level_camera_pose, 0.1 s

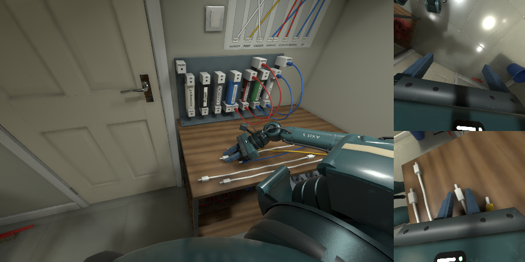R 134 444 386, -74 67 0, 0 0 100, 27. L -466 250 -72, 0 100 0, -83 1 -55, 110. Base. Head -34 38. Camera 460, 0 61 79, 100 0 0
R534611347426567500500500600027 L384563232500600500417501445110 B500500500 E500500

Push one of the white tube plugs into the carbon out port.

R534611347426567499499500600000
